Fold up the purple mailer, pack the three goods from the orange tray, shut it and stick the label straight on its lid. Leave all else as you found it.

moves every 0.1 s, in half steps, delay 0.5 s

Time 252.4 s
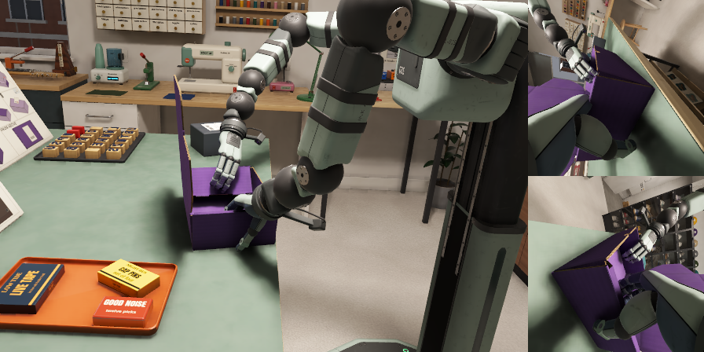C520 R479601499461590483523492403051t513509604i518576605m503570605r490569602e520517578 L492604444456590500531515406036t513485605i518436606m504437605r489436602e536503403

R497506510496500499500i500494500m500495500
R497506510t501503500
R497506510496500497500t500503500r500498500
R497504510t500503500i500495500m500496500r500497500
R497504510496500499500t500503500
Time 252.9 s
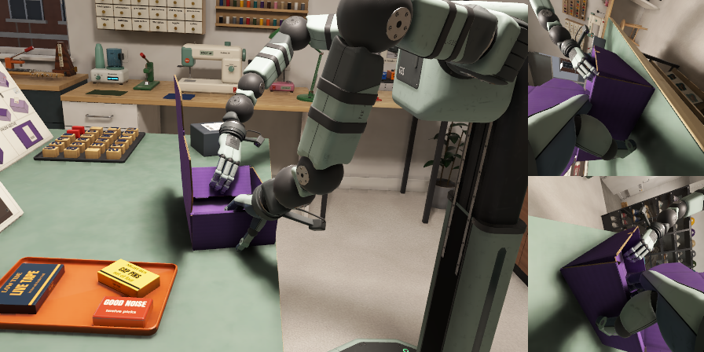C520 R478603501461590482524490403043t512516604i518574605m503570605r490567602e521519580 L492604444456590500531515406036t513485605i518436606m504437605r489436602e536503403

R497504510t500503500i500495500m500495499r500497500
Rt500504500i500495500m500495499
Rt500505499i500494499m500494499
Rt500506499i499494499m500494499r500498499
R500500500t500507498i499493499m500494499r500498499 L500500500500500500500
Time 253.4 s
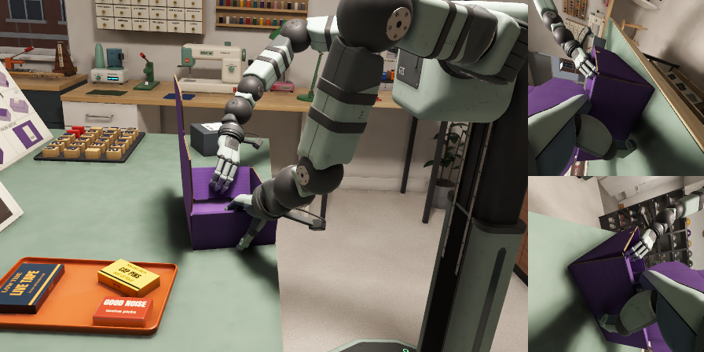C520 R478604503462590479524487404035t513520604i518569605m503567606r490564602e522521581 L492604444456590500531515406036t513485605i518436606m504437605r489436602e536503403

Rt501507498i500494499m500494499r500498499
Rt501507498i500494499m500494499r500499500 L500502502
Rt501509498i500494499r500499500
Rt501509498m501495499
Rt501511497i500495500m501495499r500499500
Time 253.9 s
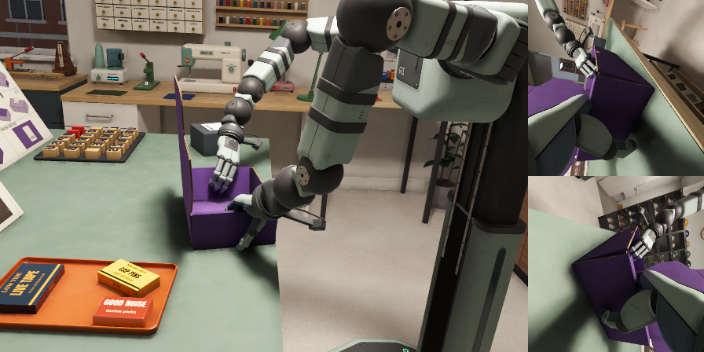C520 R478605503462590478524487404023t513527603i517563605m503562605r490561602e522522582 L492604444457590501531516406036t513485605i518436606m504437605r489436602e536502403

Rt501512496i500494499m500494499r500498500 L502504498
R504498501498500500500t501514496i500493499m500494499 L504512497496498501500
R504498503t502515494i500492498m500493498r500498500 L505520495494498503500
R502498502t502517494i500491498m500492498r500498500 L507520495
Rt502518493i499490498
Rt502518492m500491497r500498500
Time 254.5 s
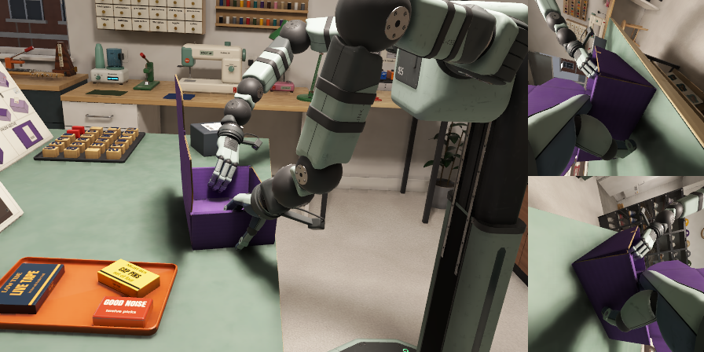C520 R477605504462590478523487404017t513529603i518559605m504558605r490560602e522521582 L492604444457590501531516406036t513485605i518436606m504437605r489436602e536502403

Rt502519492i499489497m501491497r500498500
Rt503521491i500489497m501490497r500497499
R500498498t503522491i500488497
Rt503523490r500497499
Rt503524488i500488496m500490496r500498500
